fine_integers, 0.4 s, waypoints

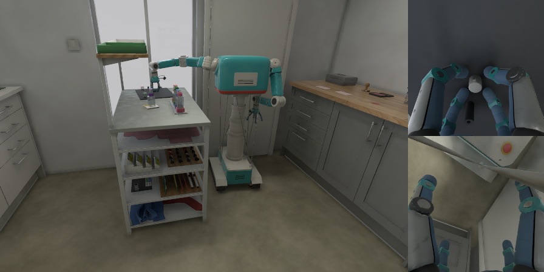R 131 -214 579, -1 0 -100, 98 -21 -1, 126, tips 0 -73 123, 72 0 123, 0 72 123, -72 0 123. L 180 737 872, 0 0 -100, -62 -79 0, 34, tips 0 24 123, 24 0 123, 0 -24 123, -23 0 123. Base. Camera -1876 575 1356, 90 -13 -42, -13 -99 2
13063,-21433,57946,-24405,-19731,122,12610,0,-7256,12321,7239,0,12327,0,7239,12327,-7239,0,12327,18024,73739,87229,29665,-10202,25,3445,0,2394,12294,2359,0,12301,0,-2391,12317,-2338,0,12304,0,0,0

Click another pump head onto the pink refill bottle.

13039,-21438,57948,-24406,-19731,121,12610,0,-7253,12323,7235,0,12329,0,7235,12329,-7235,0,12329,18015,73725,87259,29672,-10193,14,1937,0,1616,12295,1549,0,12311,0,-1582,12327,-1528,0,12315,1,0,2
